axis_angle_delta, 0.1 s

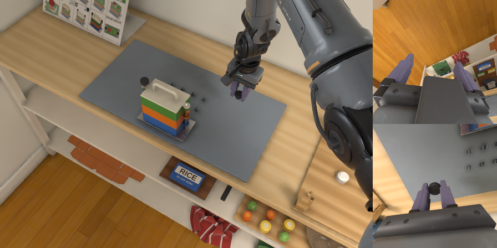R -28 -674 992, 0 -1 -100, 61 -79 1, 26. L 385 -76 1012, 0 0 -100, 0 -100 0, 94. Base. Camera 360 -93 1794, -20 -53 -82, -95 32 2

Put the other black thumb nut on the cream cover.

right position: 4.1 0.0 1.7; rotation: 0.02 0.02 1.00 19.5; gripper: 0.0
left position: 0.0 0.0 0.0; rotation: -0.94 0.31 0.13 0.1
base: 0.0 0.0 0.0
